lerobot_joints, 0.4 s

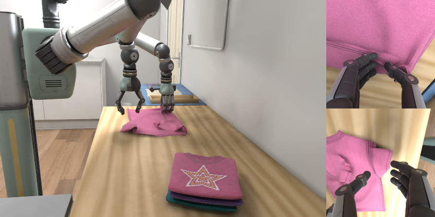R joints 126 33 -114 140 -65 17 25, 348 -133 94, -1 0 -100, -98 19 1, 46, tips 0 -33 145, 23 31 147, 0 31 147, -23 31 147. L joints 108 8 -119 80 -66 21 72, 583 41 30, 1 0 -100, 0 100 0, 16, tips 0 17 145, 23 -16 147, 0 -16 147, -23 -16 146. Torso joints 621. Base. Camera 104 -1183 398, 34 90 -27, 94 -35 3
{"right_j1.pos": 125.8, "right_j2.pos": 33.3, "right_j3.pos": -113.5, "right_j4.pos": 140.4, "right_j5.pos": -65.4, "right_j6.pos": 16.8, "right_j7.pos": 25.3, "right_grip.pos": 37, "right_thumb_x.pos": 0.0, "right_thumb_y.pos": -33.0, "right_thumb_z.pos": 145.2, "right_index_x.pos": 23.0, "right_index_y.pos": 31.4, "right_index_z.pos": 146.6, "right_middle_x.pos": 0.0, "right_middle_y.pos": 31.1, "right_middle_z.pos": 146.6, "right_ring_x.pos": -23.0, "right_ring_y.pos": 30.9, "right_ring_z.pos": 146.7, "left_j1.pos": 108.1, "left_j2.pos": 7.8, "left_j3.pos": -119.3, "left_j4.pos": 80.4, "left_j5.pos": -66.4, "left_j6.pos": 21.5, "left_j7.pos": 72.4, "left_grip.pos": 13, "left_thumb_x.pos": 0.0, "left_thumb_y.pos": 17.2, "left_thumb_z.pos": 144.9, "left_index_x.pos": 23.0, "left_index_y.pos": -15.8, "left_index_z.pos": 146.8, "left_middle_x.pos": 0.0, "left_middle_y.pos": -16.3, "left_middle_z.pos": 147.0, "left_ring_x.pos": -23.0, "left_ring_y.pos": -16.0, "left_ring_z.pos": 146.4, "t1.pos": 620.7, "forward.pos": 0.0, "left.pos": 0.0, "turn_left.pos": 0.0}

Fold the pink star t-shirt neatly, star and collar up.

{"right_j1.pos": 125.8, "right_j2.pos": 33.3, "right_j3.pos": -113.6, "right_j4.pos": 140.4, "right_j5.pos": -65.4, "right_j6.pos": 16.8, "right_j7.pos": 25.3, "right_grip.pos": 37, "right_thumb_x.pos": 0.0, "right_thumb_y.pos": -32.5, "right_thumb_z.pos": 145.2, "right_index_x.pos": 23.0, "right_index_y.pos": 30.8, "right_index_z.pos": 146.5, "right_middle_x.pos": 0.0, "right_middle_y.pos": 31.2, "right_middle_z.pos": 146.5, "right_ring_x.pos": -23.0, "right_ring_y.pos": 31.0, "right_ring_z.pos": 146.7, "left_j1.pos": 107.8, "left_j2.pos": 7.8, "left_j3.pos": -119.3, "left_j4.pos": 80.4, "left_j5.pos": -66.3, "left_j6.pos": 21.2, "left_j7.pos": 72.5, "left_grip.pos": 13, "left_thumb_x.pos": 0.0, "left_thumb_y.pos": 17.2, "left_thumb_z.pos": 145.3, "left_index_x.pos": 23.0, "left_index_y.pos": -16.4, "left_index_z.pos": 146.4, "left_middle_x.pos": 0.0, "left_middle_y.pos": -17.0, "left_middle_z.pos": 146.6, "left_ring_x.pos": -23.0, "left_ring_y.pos": -16.3, "left_ring_z.pos": 146.5, "t1.pos": 620.7, "forward.pos": 0.0, "left.pos": 0.1, "turn_left.pos": 0.0}
